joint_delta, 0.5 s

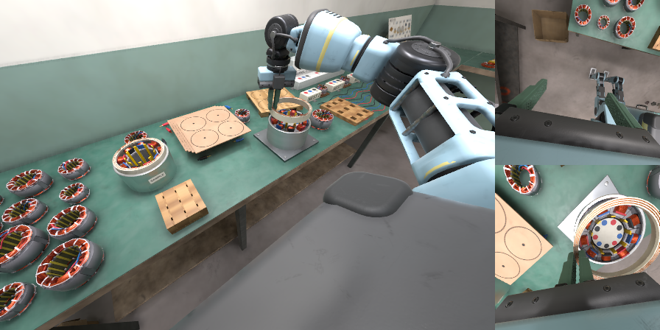R joints 133 54 -97 71 -84 96 47, 588 -444 166, 0 1 -100, -51 -86 -1, 7. L joints 53 127 14 104 137 -114 21, 279 432 434, 0 0 -100, 0 -100 0, 110. Torso joints 364. Base. Head -36 48. Camera 193 -46 464, 54 -39 -74, -59 -81 0

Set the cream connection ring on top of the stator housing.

R480507498498491479490493 B500500500
